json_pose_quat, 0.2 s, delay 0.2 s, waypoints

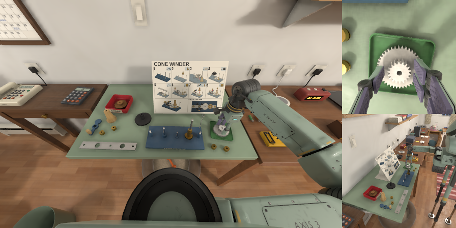R 584 -269 38, 0 0 -100, 100 -2 0, 50. Base. Head 1 49. Camera 234 1 543, 66 1 -75, 1 -100 0
{"arm": {"position": [0.584, -0.269, 0.038], "rotation": [0.001, 0.714, 0.700, -0.001], "gripper": 0.050}, "base": [0.000, 0.000, 0.000], "head": [0.015, 0.854]}

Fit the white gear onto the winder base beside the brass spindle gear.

{"arm": {"position": [0.584, -0.269, 0.036], "rotation": [0.000, 0.713, 0.701, 0.002], "gripper": 0.024}, "head": [0.013, 0.854]}
